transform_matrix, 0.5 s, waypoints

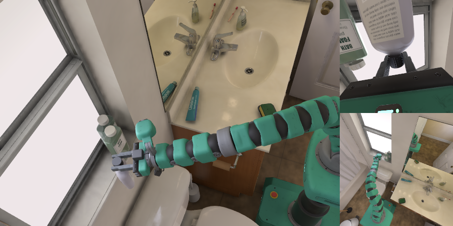R 787 441 791, 90 42 -12, -42 91 -2, 35. Camera 312 770 1759, 32 -49 -81, -91 -39 -12
matrix: -0.102 -0.424 0.900 0.787 -0.071 0.906 0.418 0.441 -0.992 -0.021 -0.122 0.791; gripper: 0.035

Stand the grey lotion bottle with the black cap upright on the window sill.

matrix: -0.087 -0.500 0.861 0.852 -0.065 0.866 0.496 0.490 -0.994 -0.013 -0.107 0.796; gripper: 0.030
